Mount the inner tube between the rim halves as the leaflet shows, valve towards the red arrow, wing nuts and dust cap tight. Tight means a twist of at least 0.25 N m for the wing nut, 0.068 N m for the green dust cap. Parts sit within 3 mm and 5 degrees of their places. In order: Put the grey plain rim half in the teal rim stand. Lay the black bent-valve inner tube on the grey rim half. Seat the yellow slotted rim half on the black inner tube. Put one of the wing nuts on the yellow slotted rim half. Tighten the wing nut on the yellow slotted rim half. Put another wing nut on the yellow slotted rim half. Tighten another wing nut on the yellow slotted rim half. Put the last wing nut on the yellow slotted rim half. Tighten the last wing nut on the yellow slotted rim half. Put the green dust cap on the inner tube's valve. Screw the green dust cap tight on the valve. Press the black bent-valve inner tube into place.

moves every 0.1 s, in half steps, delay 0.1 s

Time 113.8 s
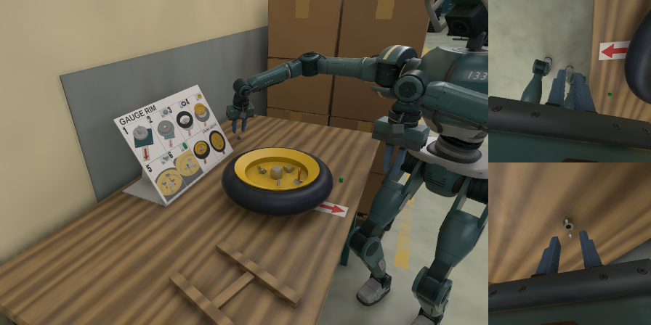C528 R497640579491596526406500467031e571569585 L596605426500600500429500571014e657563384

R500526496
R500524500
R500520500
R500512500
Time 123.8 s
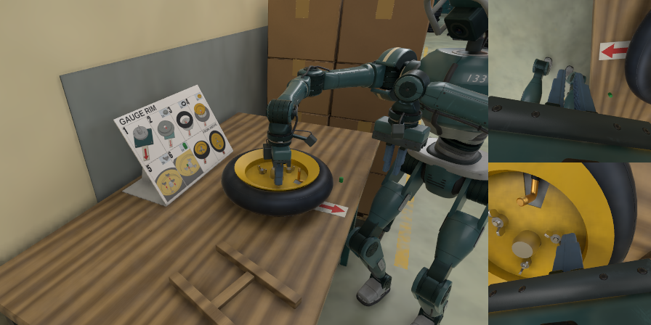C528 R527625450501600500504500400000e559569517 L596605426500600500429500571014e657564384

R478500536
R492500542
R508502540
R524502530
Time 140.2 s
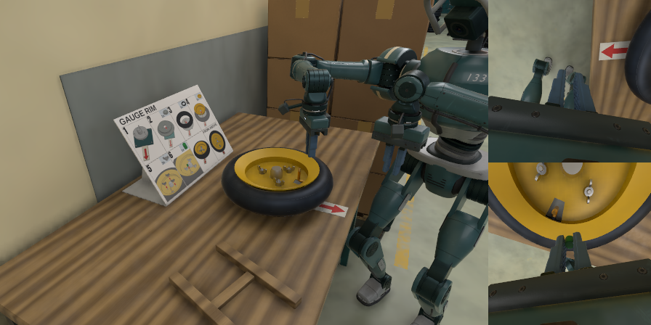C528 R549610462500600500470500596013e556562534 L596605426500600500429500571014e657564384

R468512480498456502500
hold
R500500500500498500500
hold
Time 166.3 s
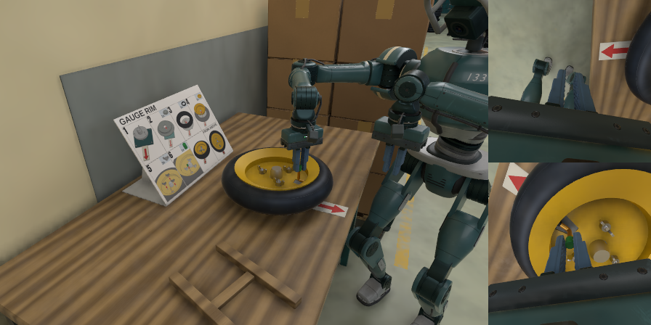C528 R544620459500600500404500472013e556566532 L596605426500600500429500571014e657564384

R500500500
hold
hold
R500500500500500500518
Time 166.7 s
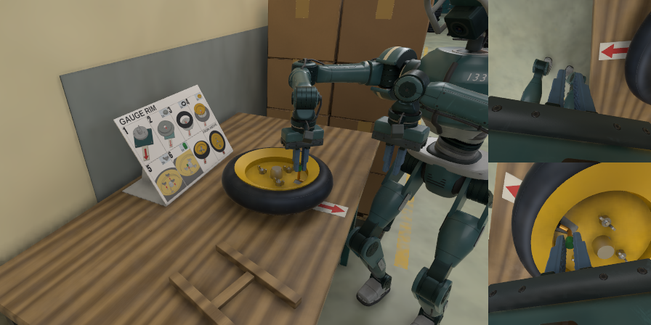C528 R544620459500600500402500478013e556566532 L596605426500600500429500571014e657564384

hold
hold
hold
R500494500
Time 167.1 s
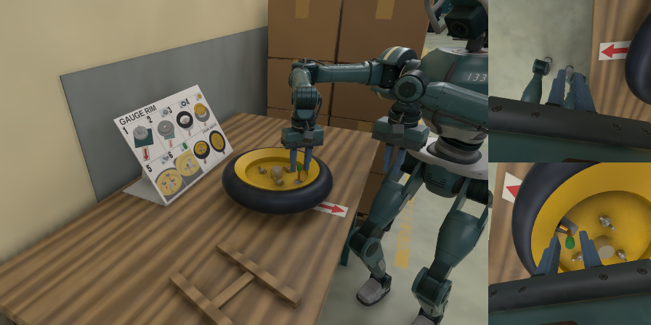C528 R544620459500600500402500478031e556566532 L596605426500600500429500571014e657564384

R500482500
R500462500
R500440500
R500426500
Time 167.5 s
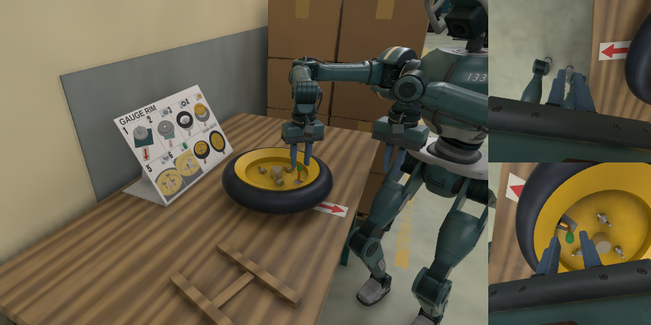C528 R544612459500600500402500478031e556563532 L596605426500600500429500571014e657564384

R500420500e504460492
R502432500e506462496
R500452500
R500476502
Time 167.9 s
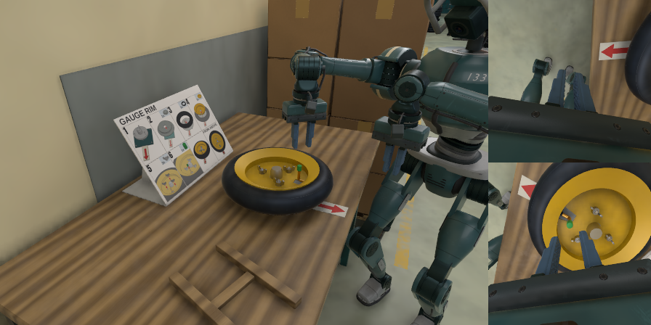C528 R544599459499600500402499478031e557557531 L596605426500600500429500571014e657564384

R500490500
R500498500
hold
hold
R502504510500496500500
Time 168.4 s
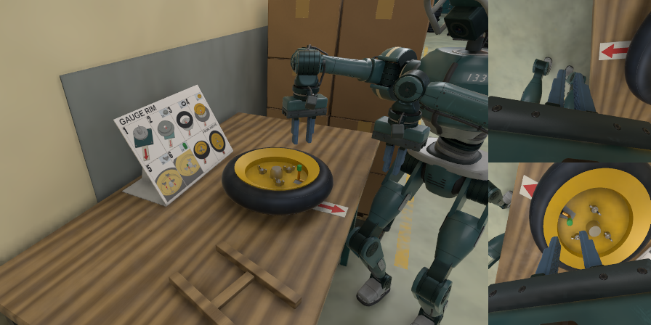C528 R544597459500600500402500478031e558555531 L596605426500600500429500571014e657564384

R506508526500490500500
R511518550500480500500
R517526570500470500500
R521532590500462498500
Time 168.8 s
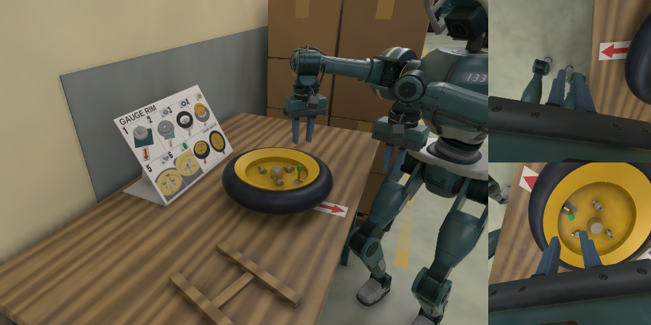C528 R546600466499600500405499468031e557557541 L596605426500600500429500571014e657564384

R523534602500456498500
R525536606502456500500
R525538608502456500500
R525536608502454500500
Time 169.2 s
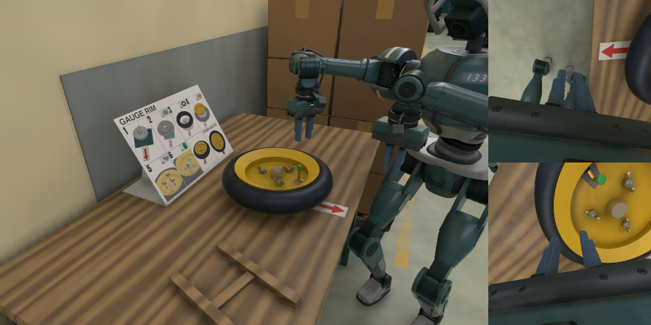C528 R551607487499600500419499441031e560563563 L596605426500600500429500571014e657564384

R523538606502456500500
R521540588502462500500
R515546568500472498500
R510550540500482498500
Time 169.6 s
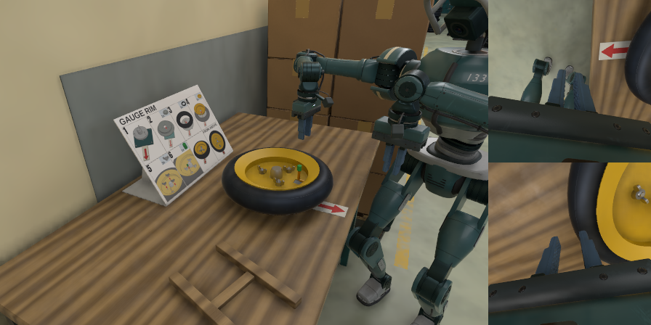C528 R556615507499600500440500420031e569567582 L596605426500600500429500571014e657564384

R504554518
R502556504502498500500
R500556500
R500548500
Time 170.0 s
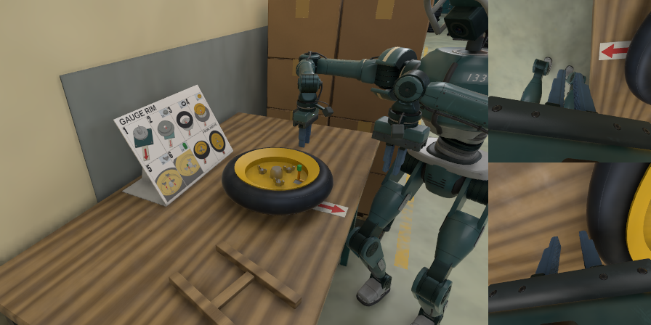C528 R557625511500600500445500417031e571569584 L596605426500600500429500571014e657564384

R500534500
R500516500
hold
hold
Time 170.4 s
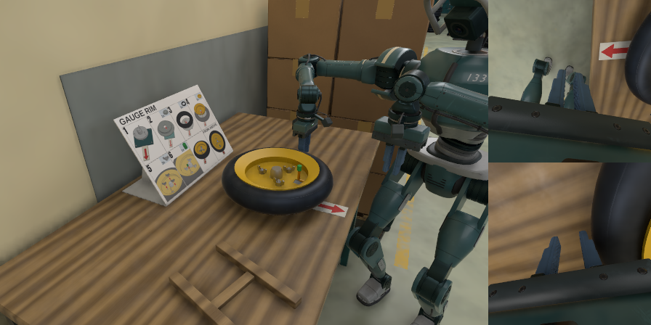C528 R557633511500600500444500417031e570571583 L596605426500600500429500571014e657564384

R498500498
R496502494e494492494
R494502492
R494500492
R496500494
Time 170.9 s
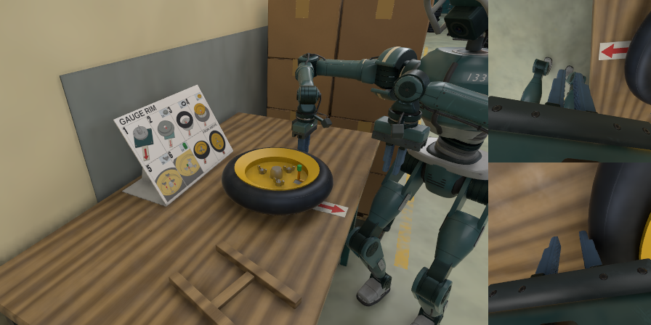C528 R556633510500600500444500417031e570570582 L596605426500600500429500571014e657564384

R496500494
hold
hold
hold
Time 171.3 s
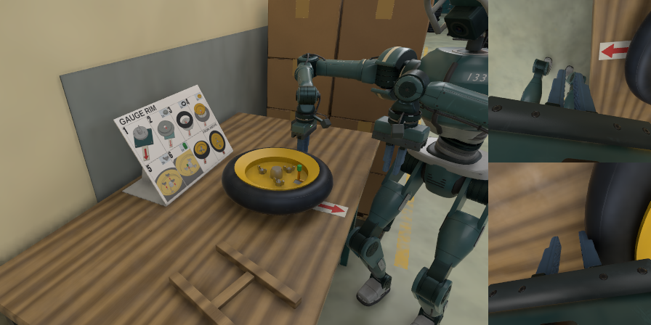C528 R556633509500600501444501417029e569570581 L596605426500600500429500571014e657564384

R496500496
R496500494
hold
R496500494
hold
R496500494
hold
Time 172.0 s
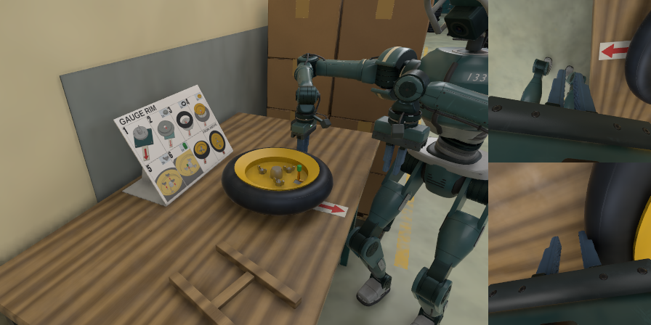C528 R556633509500600501444501417029e569570581 L596605426500600500429500571014e657564384

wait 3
R500502500
R506498506
R508482510
R508458512
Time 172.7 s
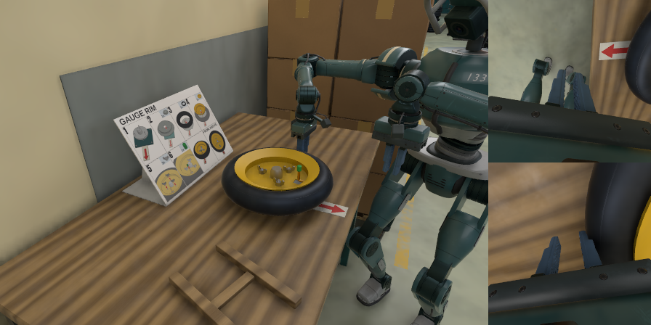C528 R556632509500600501444500417031e569570581 L596605426500600500429500571014e657564384

R504432506
R502416502
R500408500
R500410500
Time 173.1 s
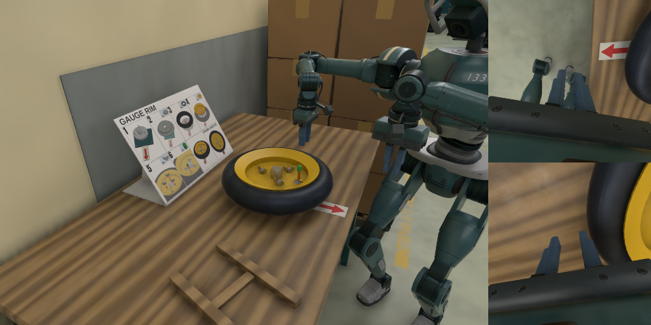C528 R557620510500600500444500417031e570567583 L596605426500600500429500571014e657564384

R500414500
R500424500
R500444500
R500464500
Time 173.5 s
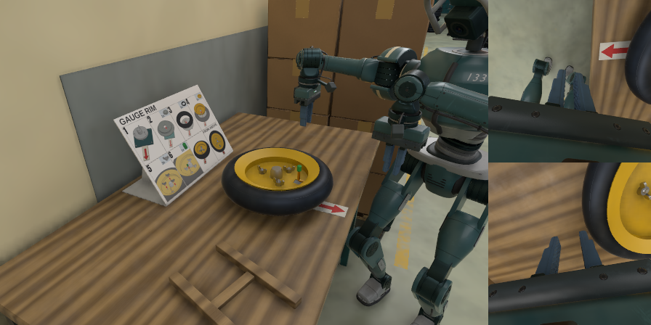C528 R557602510500600500445500417031e569564582 L596605426500600500429500571014e657564384

R500484500
hold
hold
hold
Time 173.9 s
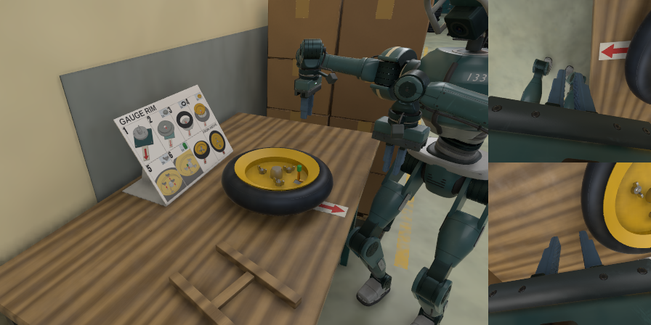C528 R557597511500600500444500417031e569563581 L596605426500600500429500571014e657564384

hold
hold
hold
hold
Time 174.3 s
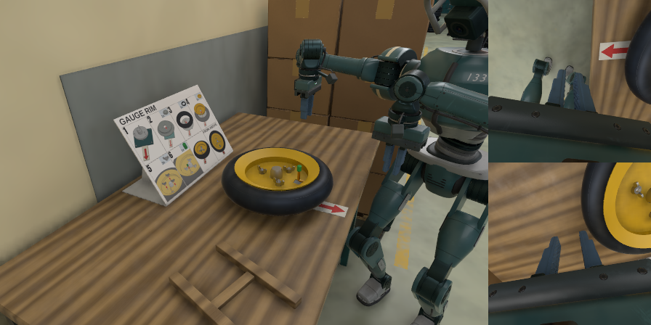C528 R557597510500600500444500417031e569563581 L596605426500600500429500571014e657564384

hold
hold
hold
hold
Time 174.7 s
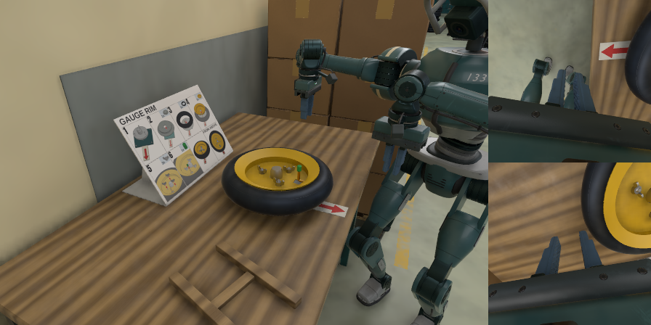C528 R557597510500600500444500417031e569563581 L596605426500600500429500571014e657564384

done
